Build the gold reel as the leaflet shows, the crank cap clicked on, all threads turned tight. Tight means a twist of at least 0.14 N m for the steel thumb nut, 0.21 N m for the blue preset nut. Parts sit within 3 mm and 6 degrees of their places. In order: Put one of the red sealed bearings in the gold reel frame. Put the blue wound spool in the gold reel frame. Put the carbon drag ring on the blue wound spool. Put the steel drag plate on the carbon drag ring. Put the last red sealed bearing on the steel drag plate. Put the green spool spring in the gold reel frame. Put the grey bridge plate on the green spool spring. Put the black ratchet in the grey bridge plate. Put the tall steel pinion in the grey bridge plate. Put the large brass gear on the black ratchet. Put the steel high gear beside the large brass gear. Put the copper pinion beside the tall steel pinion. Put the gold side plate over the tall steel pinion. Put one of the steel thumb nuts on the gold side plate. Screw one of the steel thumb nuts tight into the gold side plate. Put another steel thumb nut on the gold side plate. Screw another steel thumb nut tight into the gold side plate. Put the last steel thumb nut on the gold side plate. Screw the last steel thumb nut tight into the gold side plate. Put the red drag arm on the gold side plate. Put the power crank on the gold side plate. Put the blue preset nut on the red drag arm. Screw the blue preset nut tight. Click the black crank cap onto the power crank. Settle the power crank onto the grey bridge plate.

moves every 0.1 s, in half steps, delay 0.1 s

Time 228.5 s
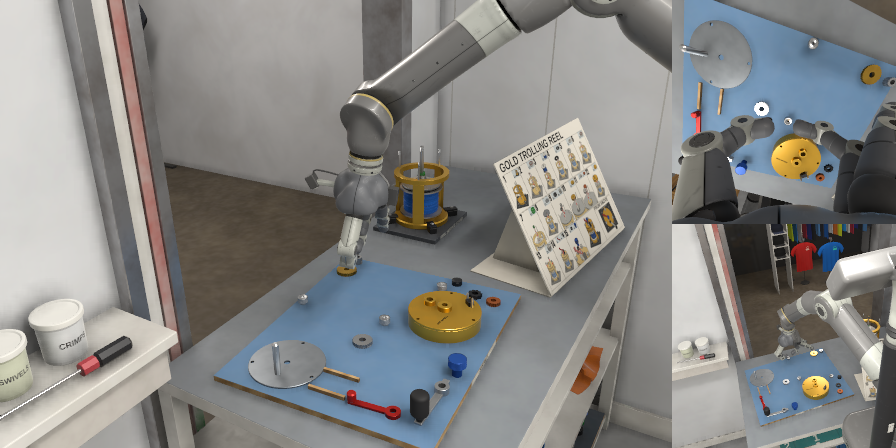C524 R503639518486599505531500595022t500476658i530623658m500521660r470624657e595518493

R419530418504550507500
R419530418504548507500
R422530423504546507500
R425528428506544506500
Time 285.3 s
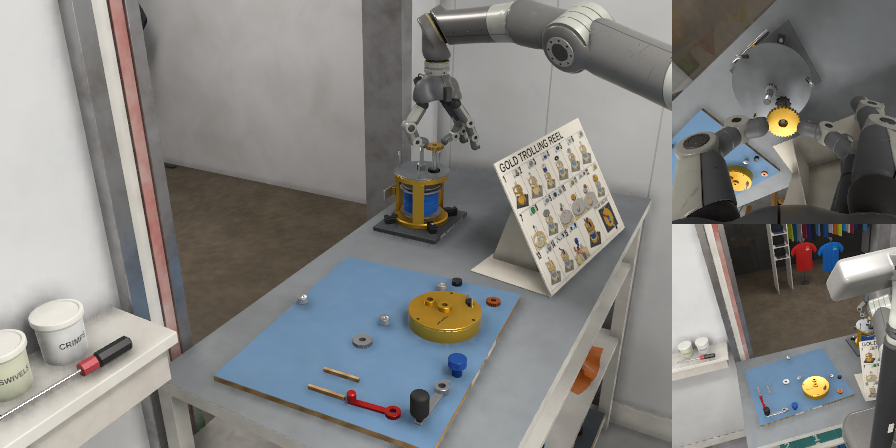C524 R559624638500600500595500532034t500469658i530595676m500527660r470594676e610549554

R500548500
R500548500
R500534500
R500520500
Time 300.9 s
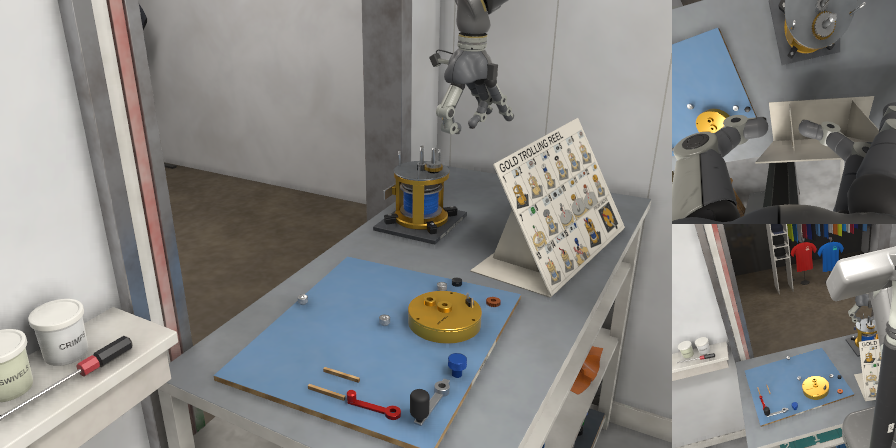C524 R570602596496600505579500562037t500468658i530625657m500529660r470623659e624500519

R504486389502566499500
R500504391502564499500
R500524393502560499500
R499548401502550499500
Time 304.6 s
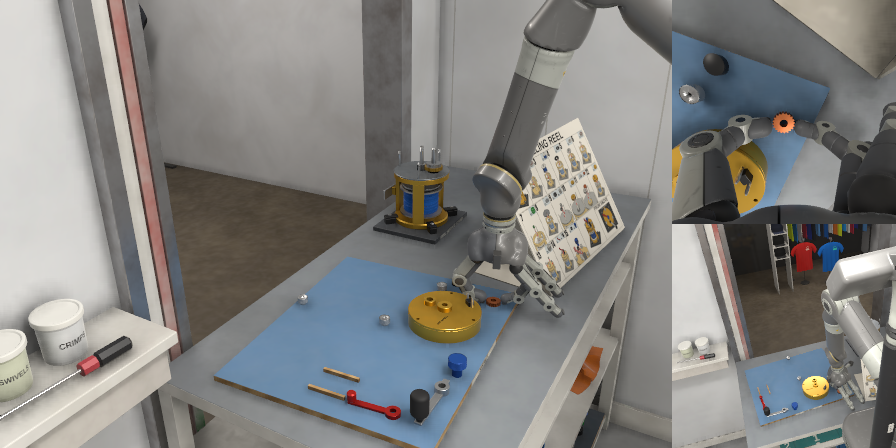C524 R575674535503599510597500477025t500474658i530625657m500522660r470621660e598515498

Rt500504500m500495500
Rt500500499m500499499
Rt500501498i500498502m500497498r500502498
Rt500502498i500493506m500495497r500499501
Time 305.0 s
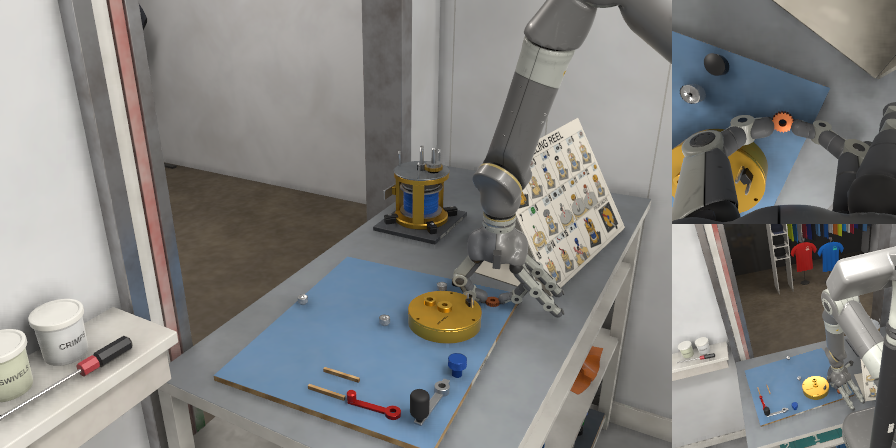C524 R575674535503599510597500477020t500475658i530625657m500519660r470621661e598514498

Rt500504498i500493506m500494498r500497503
R500494500i500492506r500495504
R500486500t500505498i500492506m500493497r500493505
R500478500i500492506r500493505
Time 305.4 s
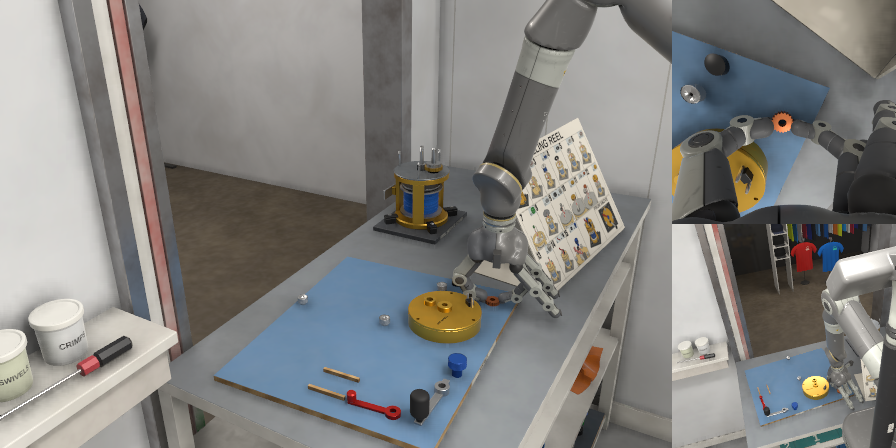C524 R575673535503599510597500477020t500475658i530616664m500519660r470616664e598514498

R500472500i500492505m500492497r500493505
R500472500i500492505r500492505
R500478500i500492505
R500488500i500492505
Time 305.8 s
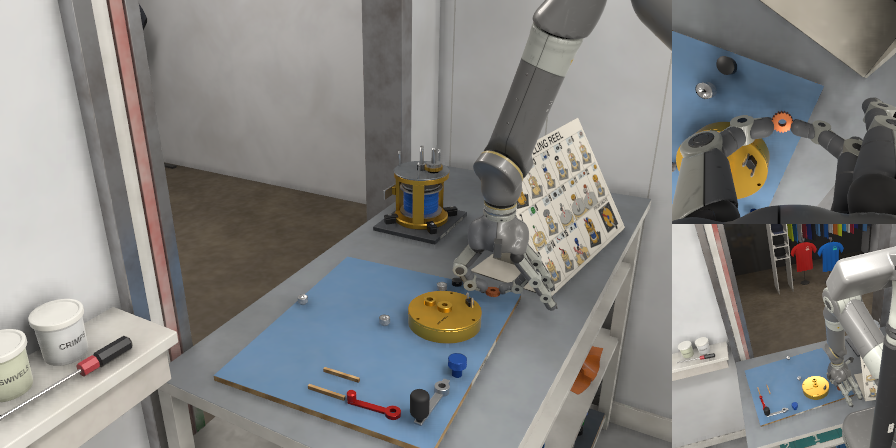C524 R575668535502599510597500477020t500475658i530606671m500519661r470607671e601510496

Ri500493504r500496502
hold
Rr500496502
R500498500i500498501r500496502
R500486500
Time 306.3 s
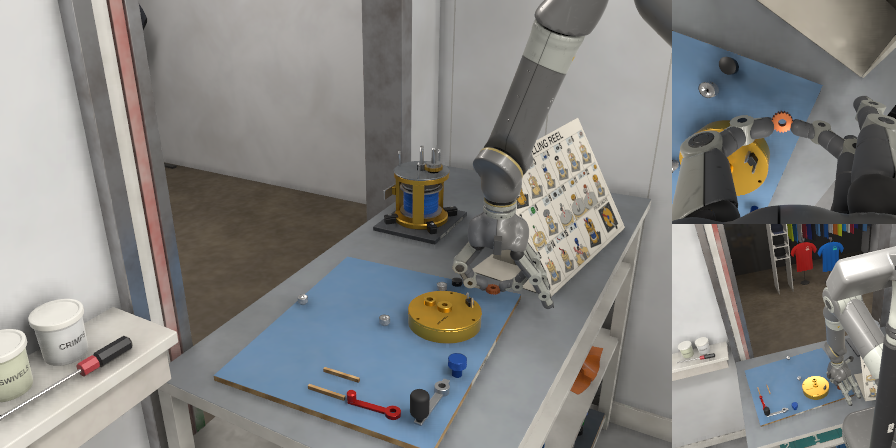C524 R575667535503599510597500477020t500475658i530599675m500519661r470602673e602509495

R500472500m500492496r500497501
R501446502
R500422504r500497501
R499400510e567446476
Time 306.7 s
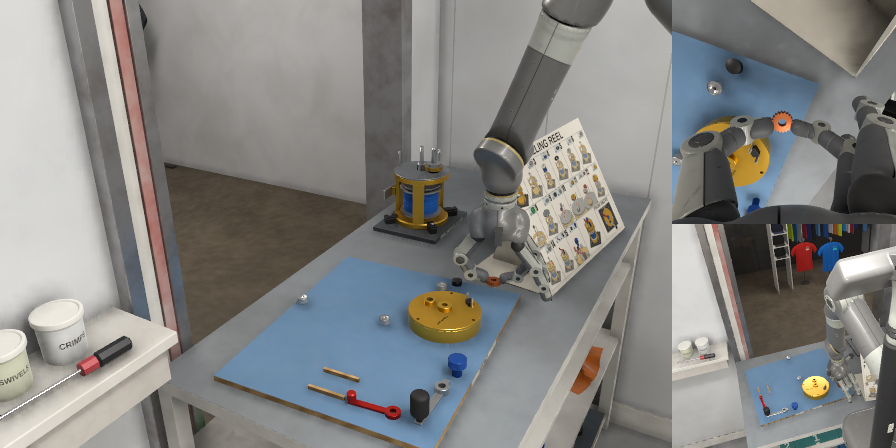C524 R575660536503599510597500477020t500475658i530597676m500519661r470597675e606505492

R498386515
R496382528500498500500
R492386537500496500500
R490392550499496498500
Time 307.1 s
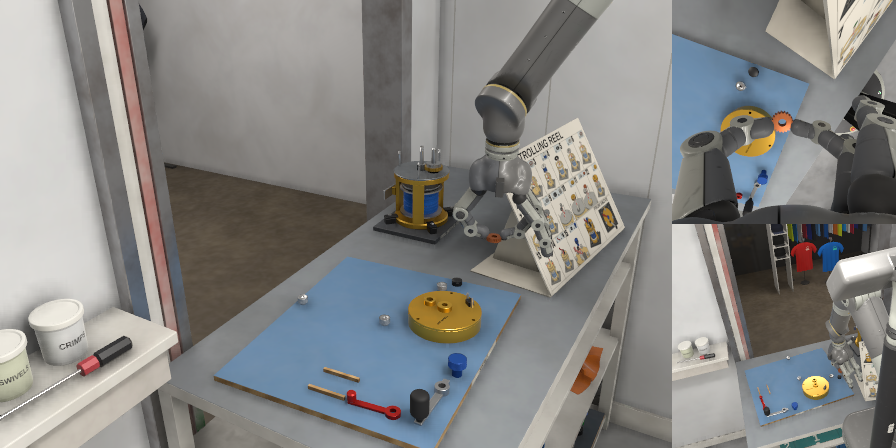C524 R575636539502599510597501478020t500475658i530597676m500519661r470596676e622494488

R487398564499494498500
R484408579501494497500
R482420592502494499500
R481434602500490500500
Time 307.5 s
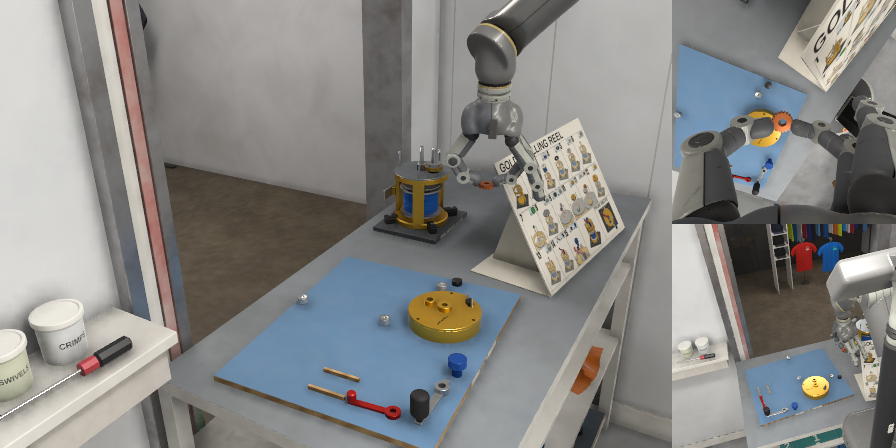C524 R572614552502599510598500481020t500475658i530597676m500519661r470596676e631489490

R481446609500488500500
R478460613500488500500
R477470614500486500500
R477484618500482500500
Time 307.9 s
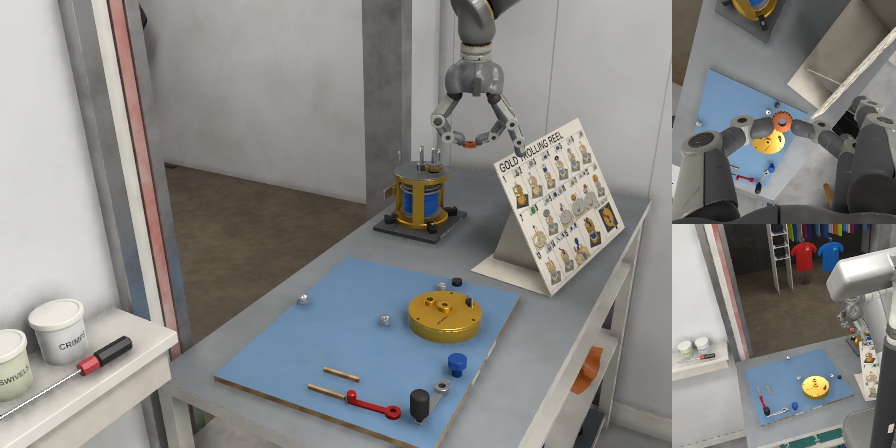C524 R567601575501600510599500490020t500475658i530597676m500519661r470596676e625494499

R478496620501478502500
R477510618501476502500
R479522617503474501500
R478538613504472502500
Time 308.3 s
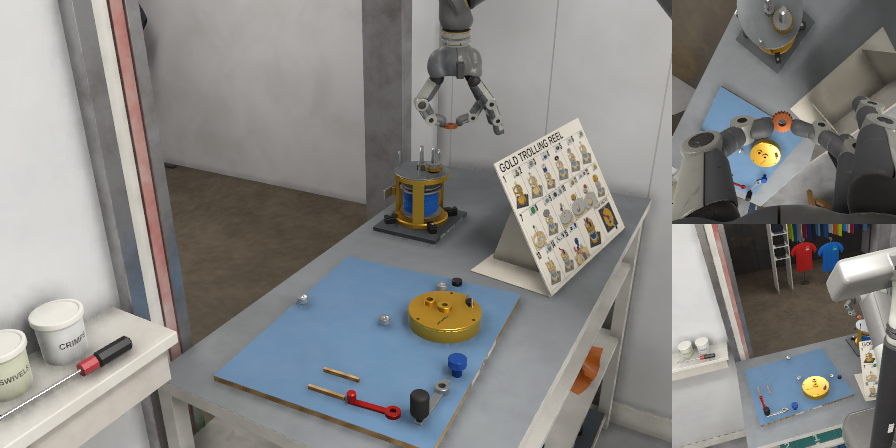C524 R561600601500600509600499506020t500475658i530597676m500519661r470596676e615505516

R479548610502470503500
R481550605501470502500
R482550599501472502500
R483544582502476503500
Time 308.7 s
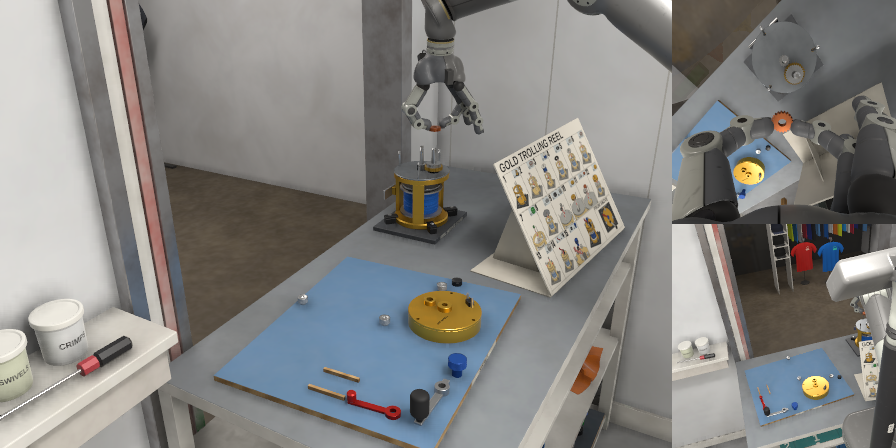C524 R557609625498600509596499528020t500475658i530597676m500519661r470596676e610524537

R487534568502480503500
R488528554502484503500
R490528534503490501500
R492524514
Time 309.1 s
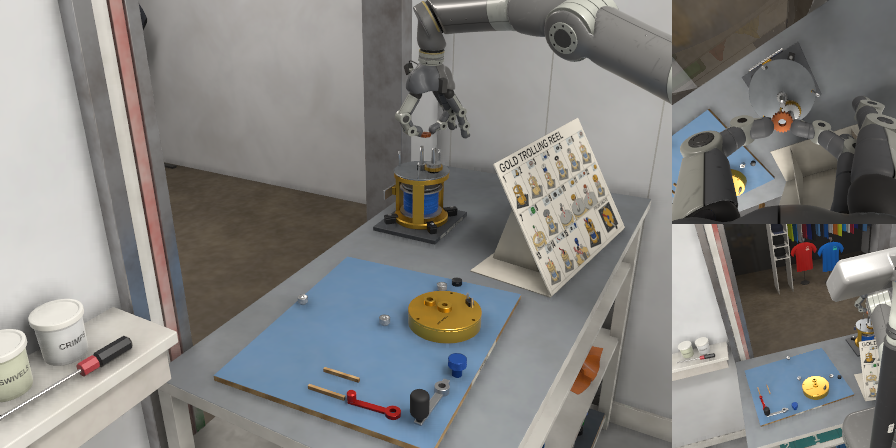C524 R553617641496600509590500543020t500475658i530597676m500519661r470596676e610546552

R495512503501498502500
hold
hold
R499498498
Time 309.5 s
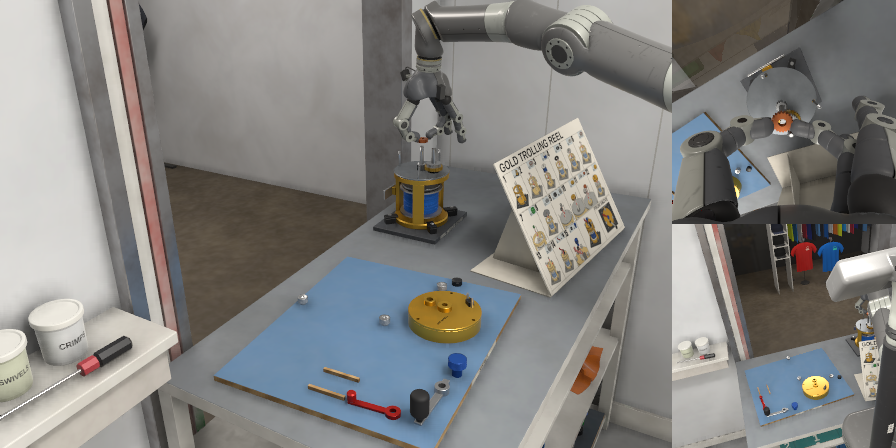C524 R552621643495599509589500545020t500475658i530597676m500519661r470596676e610550554

hold
hold
R500510500
R499518498
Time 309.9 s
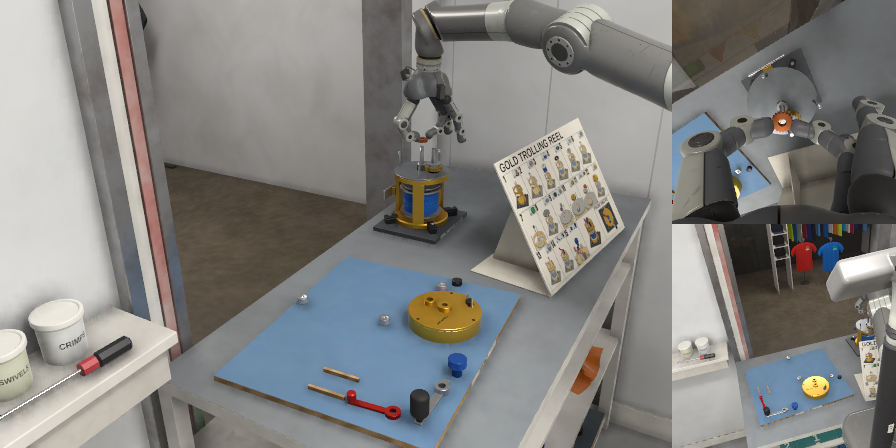C524 R552621643495599509589500545020t500475658i530597676m500519661r470596676e610550554

R499522498
R500524500
R500540500
R500550500
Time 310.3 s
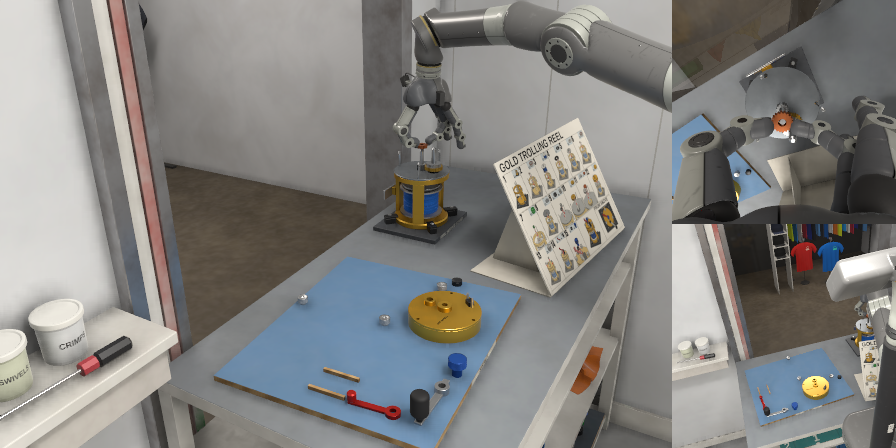C524 R552625642495599509589500545020t500475658i530597676m500519661r470596676e610550554

R500542500
R500526500
R502512499
R500504500
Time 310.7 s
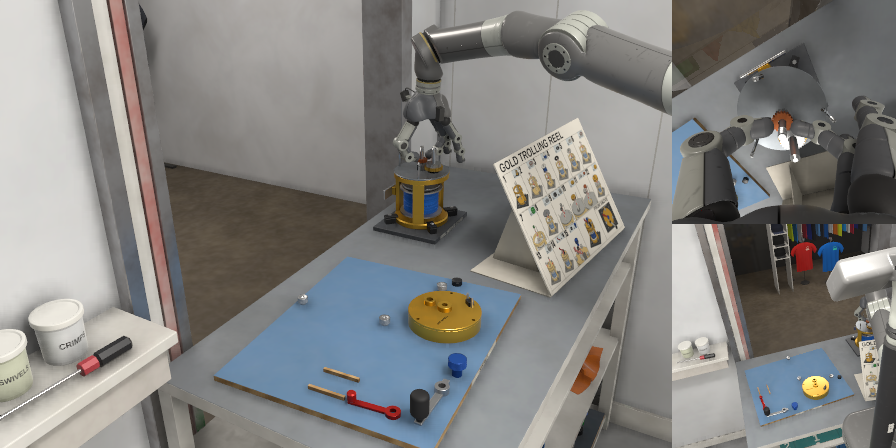C524 R552634642495599509589500545020t500475658i530597676m500519661r470596676e609553554

hold
hold
Rt500503499m500494496r500499500
Rt500501500m500498499
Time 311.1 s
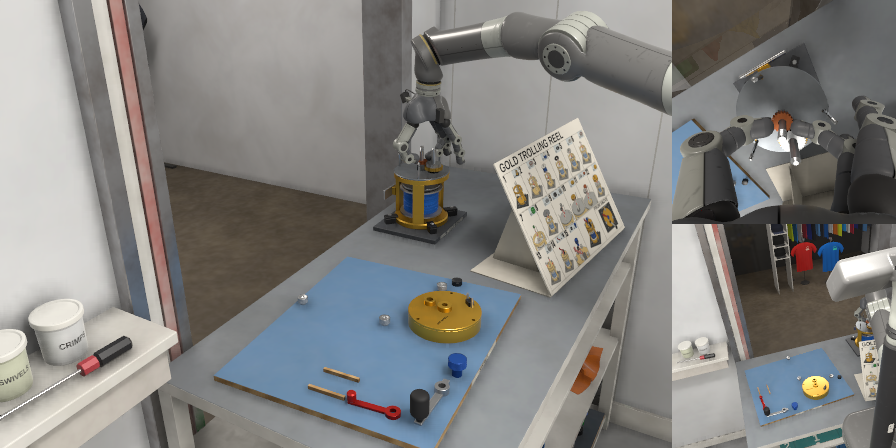C524 R552635642495599509589500545020t500475658i530597676m500519661r470596676e609553554

Rt500499500m500501500r500501500
Rt500498500m500503501r500501500
Rt500496499m500504500
Rt500497500i500510494m500506500r500511494
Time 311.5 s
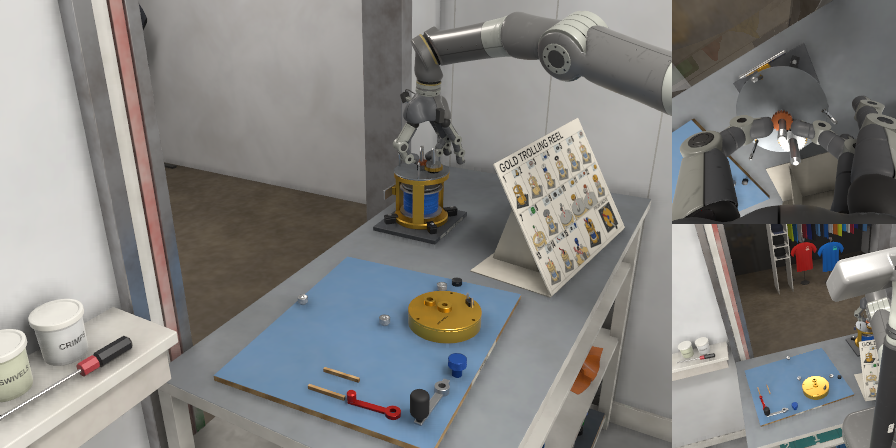C524 R552635642495599509589500545021t500474659i530597676m500519660r470596676e609553554

Rt500499500i500516490r500517491
Ri500520487r500516490
Rt500501500i500516489r500515489
R500492500i500511491r500513490
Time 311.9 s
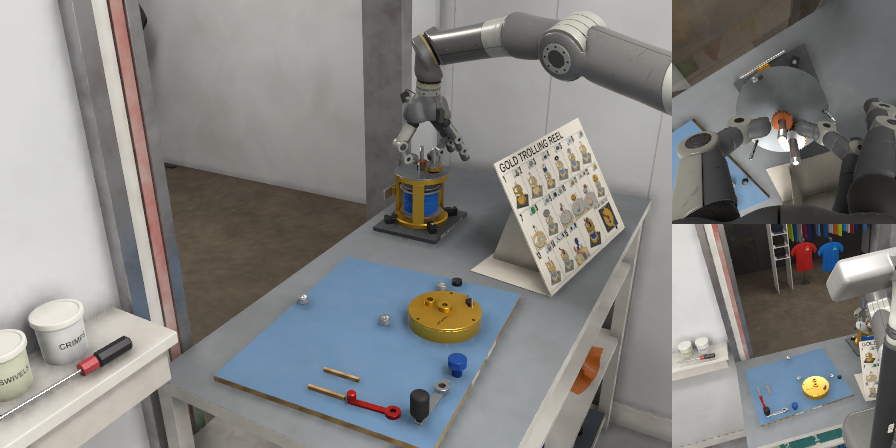C524 R552635642495599509589500545029t500472658i530612667m500525660r470611668e609553554

R500480500i500506495r500510492
R500464500i500504497
R500452500r500502498
R502444499
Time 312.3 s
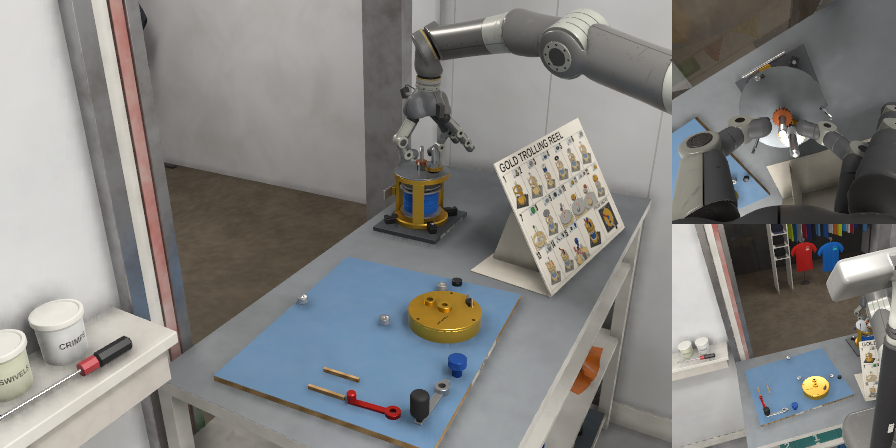C524 R552631642495599509589500545029t500473658i530624658m500525660r470623658e609551554

R502444499i500501499
R500458500
R500476500
R500490500
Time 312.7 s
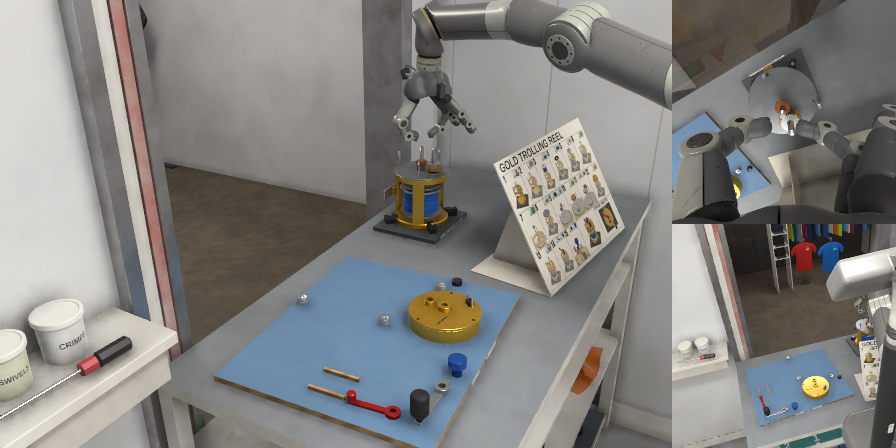C524 R552619642495599509589500545029t500473658i530623659m500525660r470624657e610549554

hold
hold
hold
Rt500498502i500501499m500502502r500499501
Rt500485512i500493505m500516512r500491507
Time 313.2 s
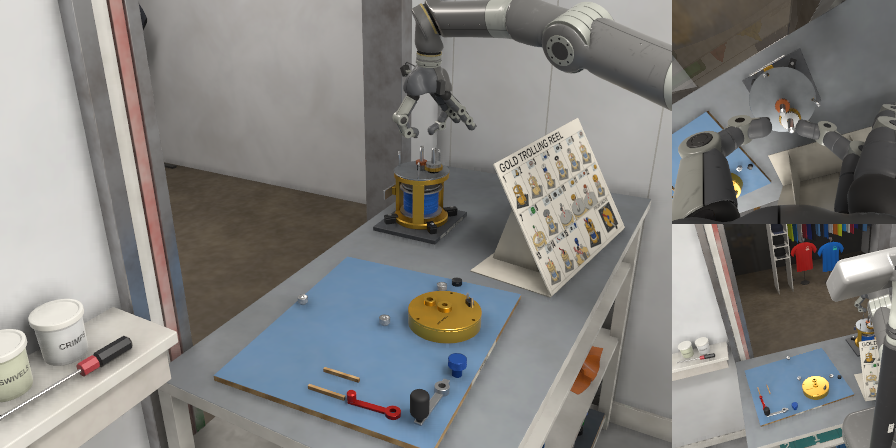C524 R552618642495599509589500545029t500473658i530623659m500525661r470624657e610549554

Rt500462520i500485511m500540519r500479515
Rt500447516i500478514m500550515r500471518
Rt500453506i500478511m500542505r500475513
Rt500472499r500485507
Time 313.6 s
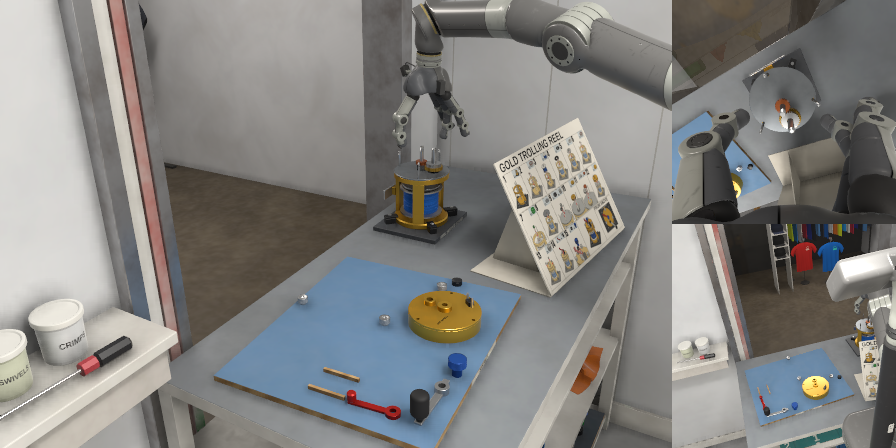C524 R552618642495599509589500545116t500430679i530600675m500570681r470600673e610549554

Rt500484497m500514498
hold
hold
R498502489500502500500t500501500i500499500m500499500r500497501
